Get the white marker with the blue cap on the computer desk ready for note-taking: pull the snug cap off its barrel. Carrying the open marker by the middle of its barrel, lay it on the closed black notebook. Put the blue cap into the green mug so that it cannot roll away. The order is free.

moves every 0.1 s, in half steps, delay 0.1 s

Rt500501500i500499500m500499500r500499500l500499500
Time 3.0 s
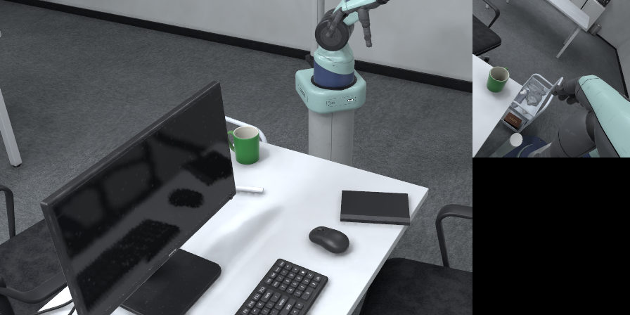C533 R564675664486599496415490551096t515488623i521606624m504606625r487607622l472604602e623633746

R491506496499496503500t500512501i500488501m500488500r500488500l500491505
R478516490500490504500t500511501i500487501l500492504
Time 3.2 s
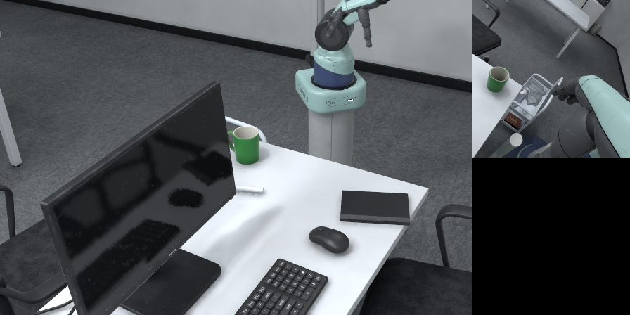C533 R564675664486599496415490551096t515489623i521604625m504606625r487606622l472603603e623633746

R457534480501478509500t500515501i500487501m500488500r500489500
R438550472502468515500t500513500i500488500m500488500r500489500l501490504
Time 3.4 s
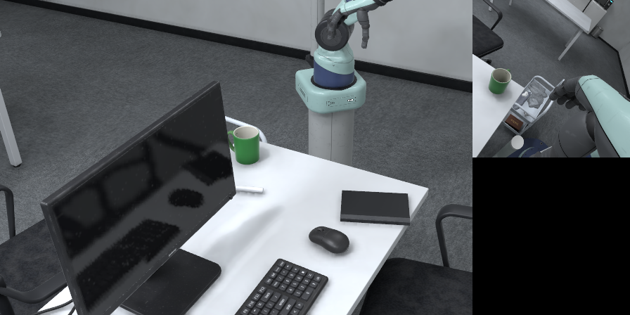C533 R562676663484599496413488549081t515498624i521594625m504596625r487596622l472596607e623634746

R424562465502460518500t500513500i500489500m500488500r500488500l500487502
R417566465501456521500t500512500i500490500m500488500r500488500l500487501
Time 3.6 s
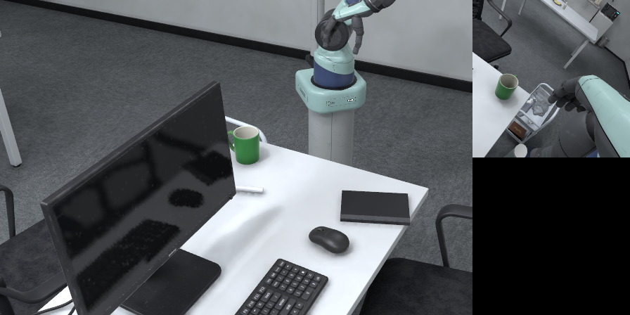C533 R555682660480598494409483537062t515509624i521584626m504587625r488587622l473588610e623634745

R416566463502454518500t500512500i500489500m500488500r500488500l500490500
R417566465502454518500t500510500i500488500m500488500r500488500l500490499
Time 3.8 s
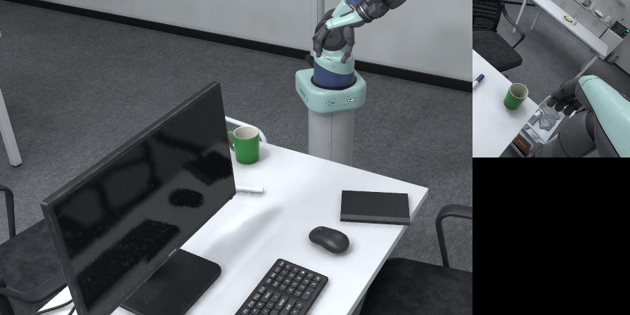C533 R549686657476597493406479529052t515514624i521581626m504582625r488582622l473580609e623634745

R417564465503452517500t500509500i500493500m500489500r500489500l500496500
R418566466503452517500t500502500i500494500m500495500r500495500l500496500
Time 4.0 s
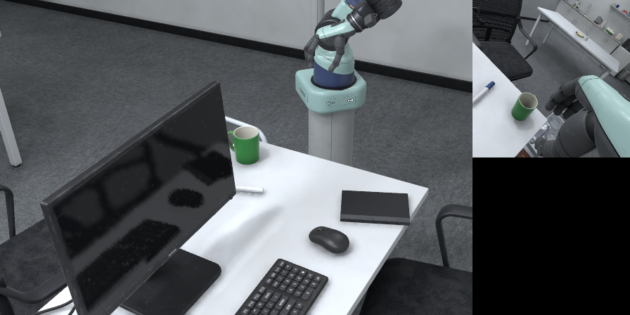C533 R541693654472595490404473513036t515521624i521572626m504572625r488573622l473574609e622633743

R418564466505452516500t500503500m500497500r500497500l500497500
R419564468504452514500t500504499i500495499m500498499
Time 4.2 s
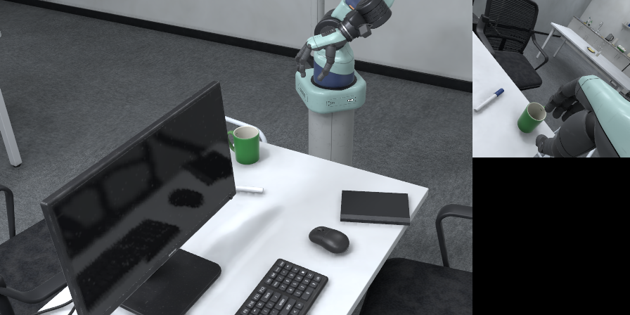C533 R534698651470594487405469499033t515522625i521570626m504570625r488571622l473573609e621633741

R419562468504452514500t501517496i500490498m500494499
R420562470506452513500t500505499i500497499m500498499
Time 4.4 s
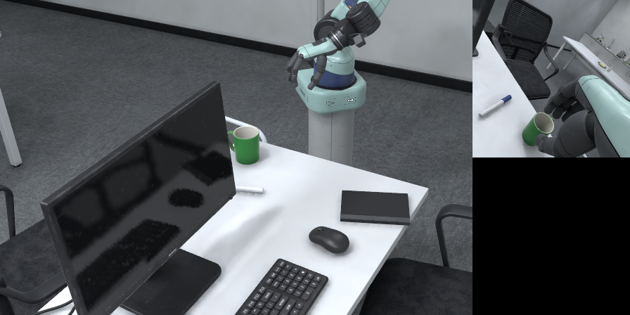C533 R529702649468594485406467489028t515525624i521567625m504569625r488570622l473572609e620633740

R422562469506452513500t500497501i500503501m500501501
R423560470505452511500i500506501m500503501
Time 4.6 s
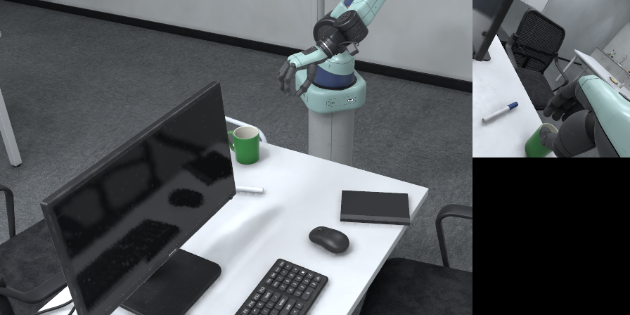C533 R522707646467593483410463476018t515532623i521563624m504566624r488570622l473571609e618634736

R424560472504452510500
R422558473505452508500
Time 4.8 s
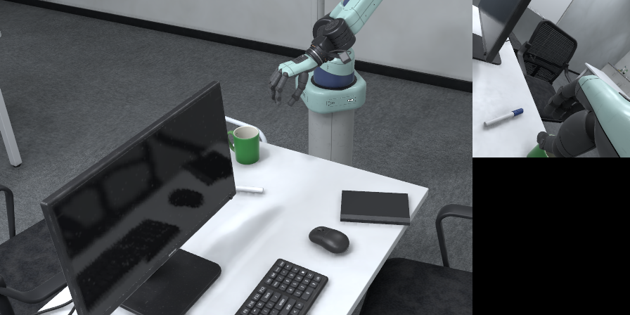C533 R516712643467592480415461464027t515526624i521568625m504568625r488570622l473571609e616635730

R423558475505452508500
R423558475505450508500
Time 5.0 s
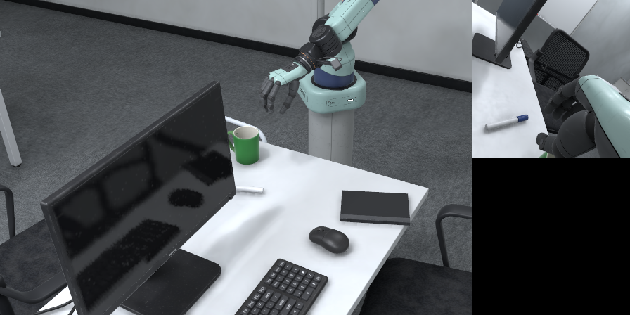C533 R508718640468592476424460449029t515525624i521569625m504569625r488570622l473571609e610636721

R425558474504450507500e427528409
R425558474506450506500e417532408
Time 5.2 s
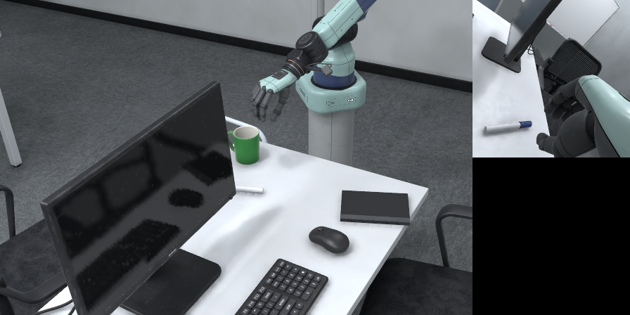C533 R503722639469591474431459441029t515525624i521569625m504569625r488570622l473571609e607637717

R426556475505452504500e408536409
R427556477505450504500e401542413
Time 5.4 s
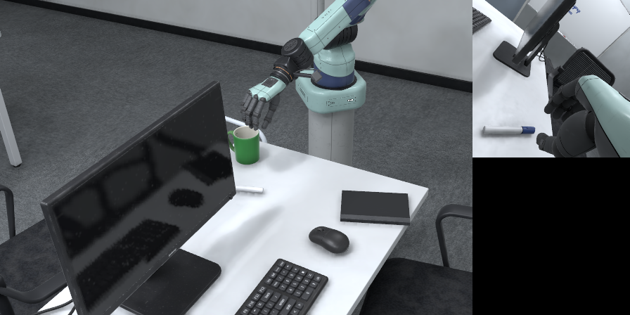C533 R496727636472591471443460429029t515525624i521569625m504569626r488570622l473571609e597641706

R427554477504450502500e395546417
R429554476504450502500
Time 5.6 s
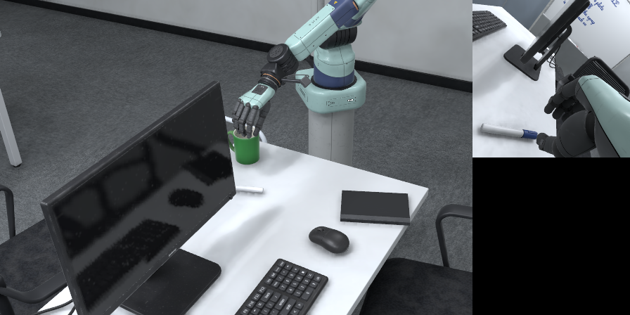C533 R490732634475592469454460421029t515525624i521569625m504569626r488570622l473571609e589645699

R429554476502452503500
R430554478502452503500
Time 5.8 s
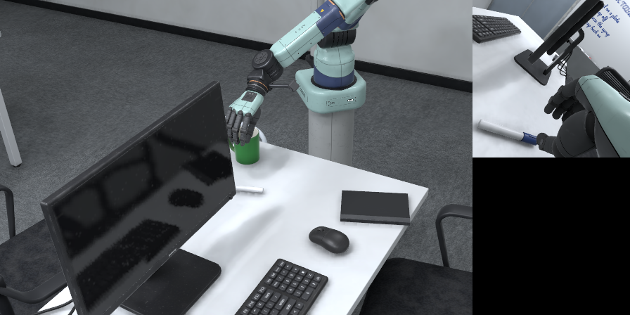C533 R484736632479592467466461415029t515525624i521569625m504569626r488570622l473571609e580649693

R437548482501456502500
R448538488502464499500
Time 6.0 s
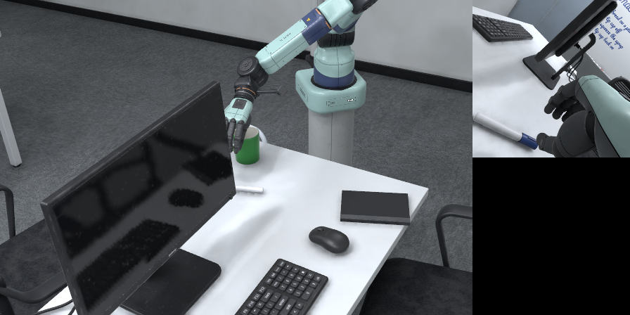C533 R479741630482592465478461410029t515525624i521569625m504569626r488570622l473571609e570654688

R467526492500476500500
R481514495
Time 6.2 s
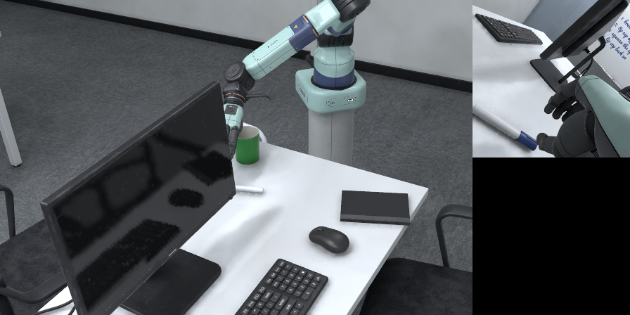C533 R476743629486592464484462409029t515525624i521569625m504569626r488570622l473571609e566656687

R493506497500494500500
hold
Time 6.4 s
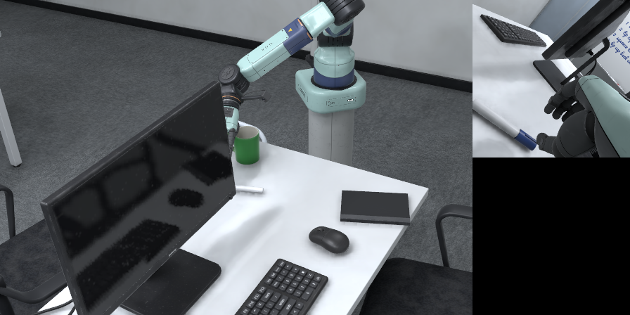C533 R474744629486592463488462408029t515525624i521569625m504569626r488570622l473571609e561658686

hold
R500498500
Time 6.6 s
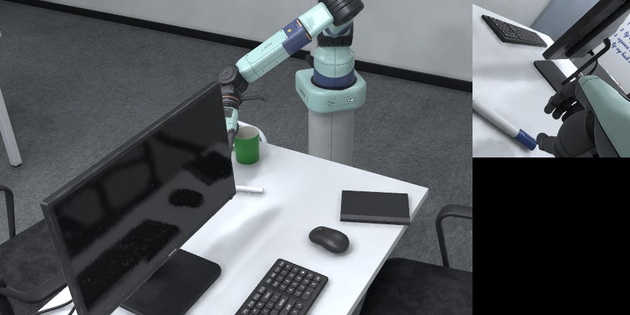C533 R474744629487592463488462408029t515525624i521569625m504569626r488570622l473571609e561658686

R502500499502502499500
R507504493507502496500
R516510483515500491500e513506494
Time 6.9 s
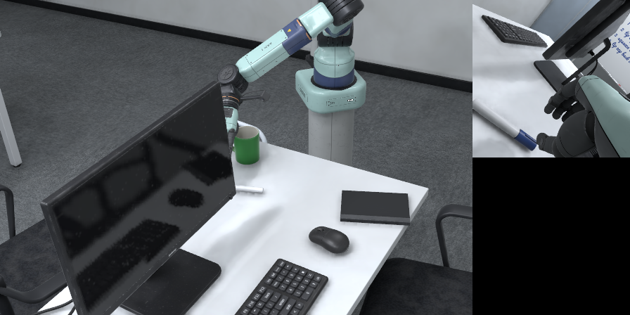C533 R475744629487592464488462408029t515525624i521569625m504569626r488570622l473571609e561658686

R527518471527498486500
R532528464535498481500
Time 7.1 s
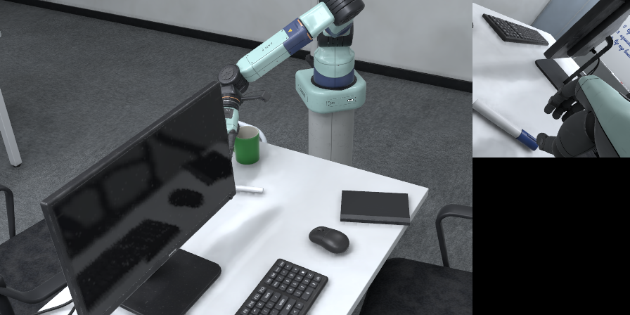C533 R475745628489593466487465407029t515525624i521569625m504569626r488570622l473571609e562658686

R535536462538500479500
R533546463538500479500
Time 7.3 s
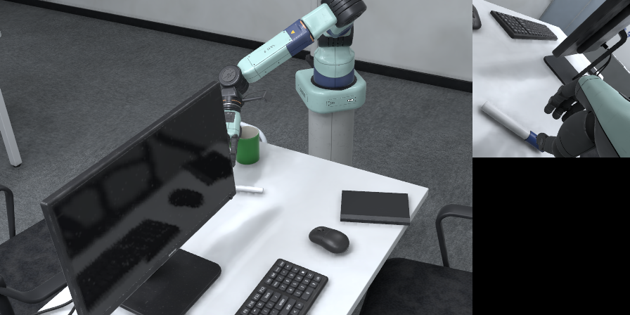C533 R479748625496597478486477404029t515525624i521569625m504569626r488570622l473571609e563660684

R531558467535500481500
R527566471528500485500
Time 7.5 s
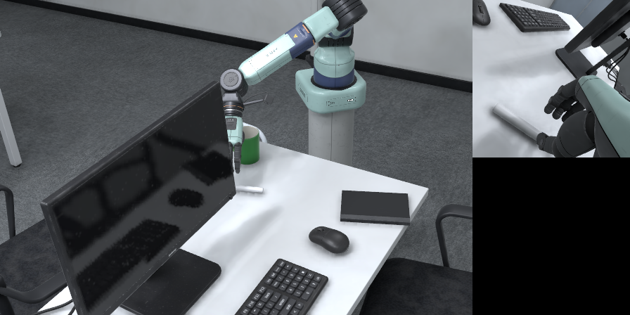C533 R481750623500599486485486402029t515525624i521569625m504569626r488570622l473571609e563662683

R520568478
R513560487
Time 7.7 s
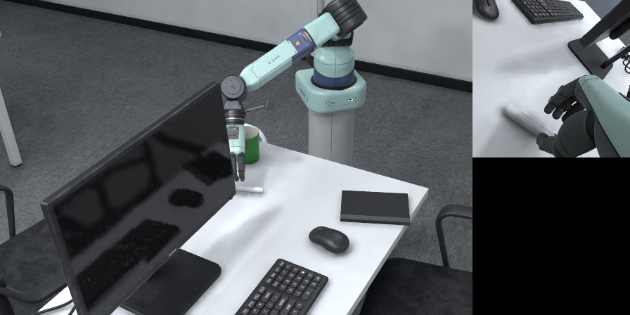C533 R484757620506600497484498401029t515525624i521569625m504569626r488570622l473571609e563668680

R507546493502500499500
R503532498
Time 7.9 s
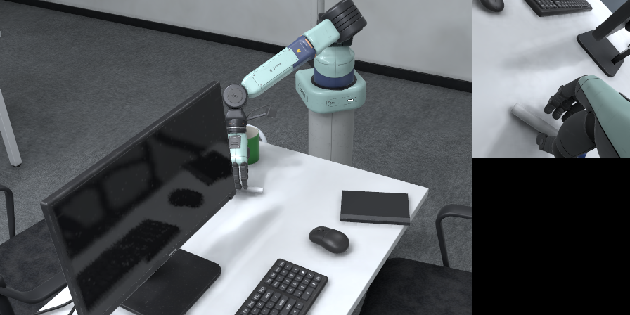C533 R485761619507600499484500401029t515525624i521569625m504569626r488570622l473571609e563669680

R502522499
R500516500
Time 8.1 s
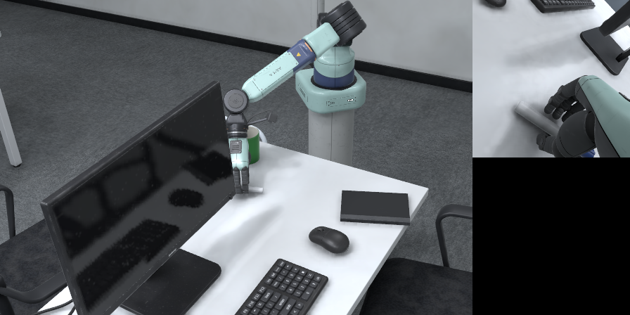C533 R486764619507600499484500401029t515525624i521569625m504569626r488570622l473571609e562671679

hold
hold
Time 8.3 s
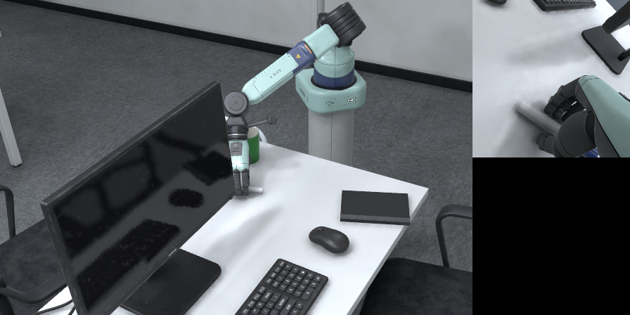C533 R486765619507600498484500401029t515525624i521569625m504568625r488570622l473571609e562671679

Rt500502500i500499500m500500501r500498500l500499500
R500504500t500506500i500495500m500496501r500495500l500495500
R500502500r500495500
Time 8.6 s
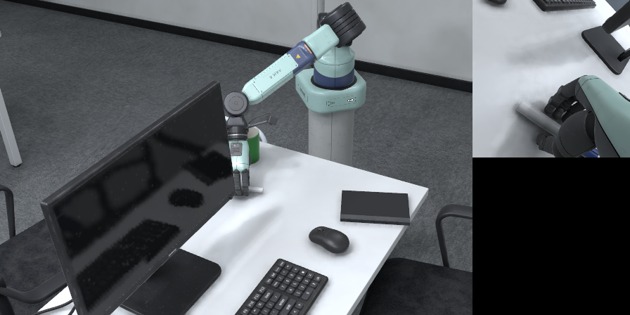C533 R486766619507600498484499401028t515525625i521568625m504568625r488569622l473571609e562671679

Rt500506500i500495500m500495500r500495500l500495500
Rt500504500i500495500m500495500r500495500l500495500
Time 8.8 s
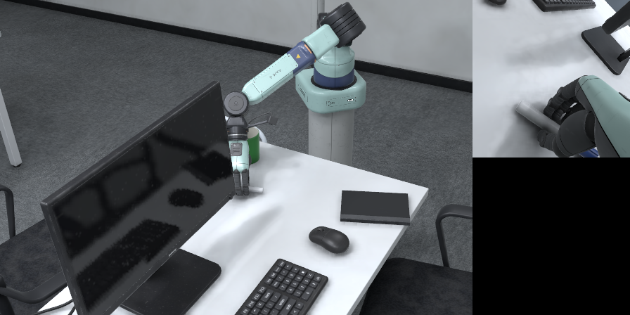C533 R486765618507600498484499401020t515530624i521564625m504565625r488565622l472567609e562671679

Rt500504500i500495500m500495500r500495500l500495500
Rt499500500i500499500m500496500r500494500l500495500
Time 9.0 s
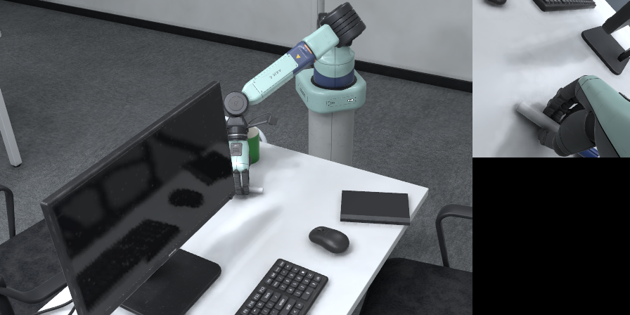C533 R486765619507600498484499401016t515531625i521562626m504562625r488562622l472564609e562671679

Rm500495500r500494500l500495500
Rt500506498i500496499m500499500l500496500
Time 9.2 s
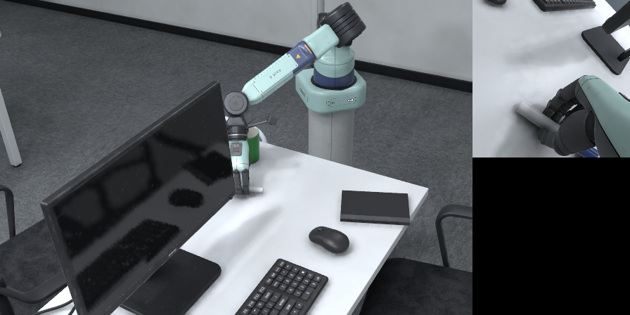C533 R486765619507600498484499401015t515531625i521562626m504560625r487559622l472561609e562671679

Rt501516495i500491497m500499499r500498499l500497500
Rt502524491i499488496m500497498r500497499
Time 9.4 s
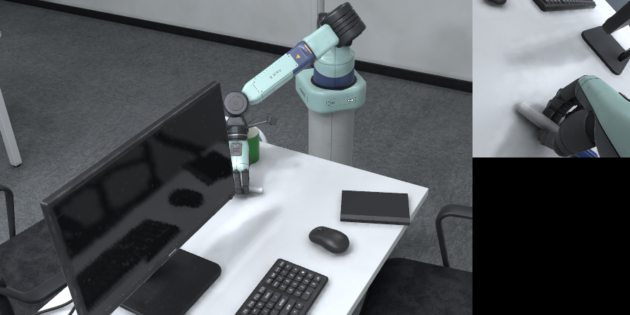C533 R486766619507600498484500401014t515532624i521561626m504559625r487557622l472558609e562671679

Rt502525491i499487496m500496498
Rt502523491
